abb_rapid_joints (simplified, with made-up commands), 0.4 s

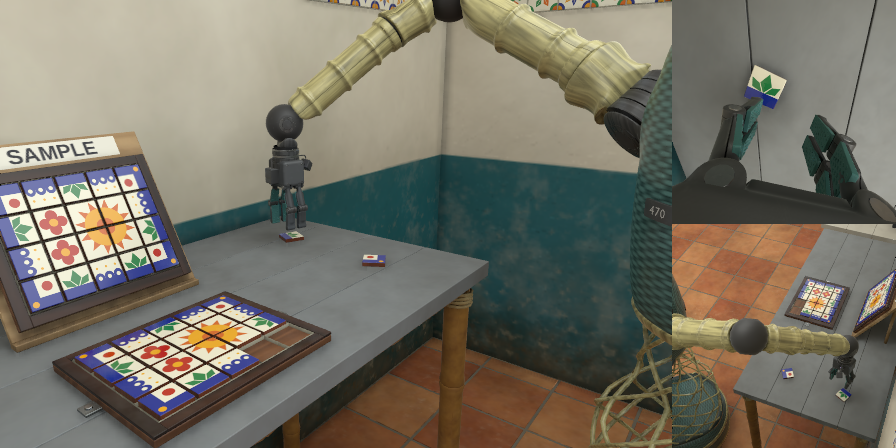R joints 138 46 7 93 -51 -52 -21, 734 -555 66, 0 1 -100, -49 87 1, 64. Torso joints 621. Base. Camera 723 670 410, -8 -96 -28, -100 9 -1
MoveAbsJ [138.1,45.6,7.4,92.7,-50.7,-51.5,-20.6], v10, fine, tool0;
g_MoveTo 64.4;
Set_torso [620.6];
Set_base [0.0,0.0,0.0];

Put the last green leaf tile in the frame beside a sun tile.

MoveAbsJ [136.9,47.1,5.0,89.8,-50.1,-50.5,-16.5], v150, fine, tool0;
